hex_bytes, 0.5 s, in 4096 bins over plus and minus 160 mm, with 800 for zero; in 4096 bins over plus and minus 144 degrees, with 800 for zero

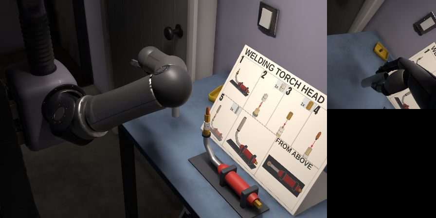R 31 775 1140, 0 100 0, 80 0 59, 18, tips 13 24 104, 20 54 105, 5 55 105, -8 34 50. Base. Camera 894, 0 58 81, 100 1 0

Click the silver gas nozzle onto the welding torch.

7257D929C800800800F658008297F47FF7EF7FE8007F380080080D7F1800800800
